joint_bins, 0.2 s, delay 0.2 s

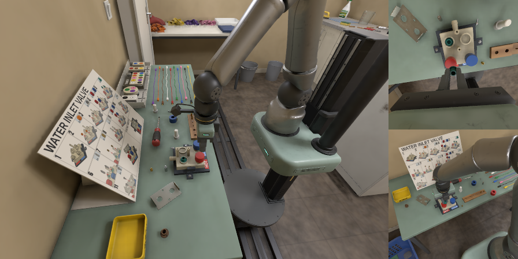R joints -11 15 11 122 -4 43 31, 420 145 927, 0 0 -100, -10 -100 0, 14. Torso joints 481. Base. Camera 515 555 1379, -11 -73 -67, -99 13 3

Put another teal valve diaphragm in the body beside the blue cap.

135 140 126 119 127 126 113 23 128 128 128 128
